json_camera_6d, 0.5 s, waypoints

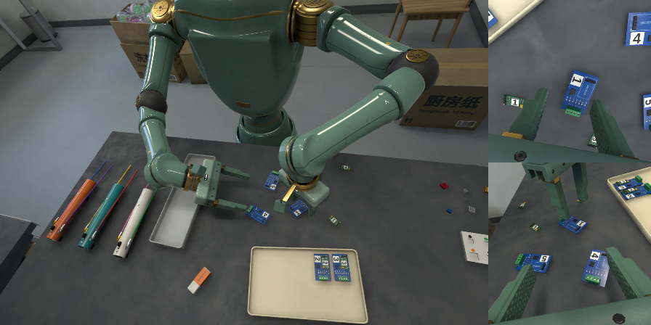R -2 77 684, 94 26 21, -11 83 -55, 82. L 151 105 661, 19 57 80, -62 -57 55, 50. Camera 664, -17 -57 -80
{"right": {"position": [-0.002, 0.077, 0.684], "rotation": [0.321, -0.496, -0.807, -0.109, 0.827, -0.551], "gripper": 0.082}, "left": {"position": [0.151, 0.105, 0.661], "rotation": [-0.765, 0.595, -0.245, -0.616, -0.567, 0.547], "gripper": 0.050}}

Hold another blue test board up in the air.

{"right": {"position": [-0.002, 0.078, 0.684], "rotation": [0.321, -0.495, -0.807, -0.109, 0.827, -0.551], "gripper": 0.082}, "left": {"position": [0.149, 0.102, 0.677], "rotation": [-0.810, 0.552, -0.199, -0.558, -0.619, 0.553], "gripper": 0.050}}
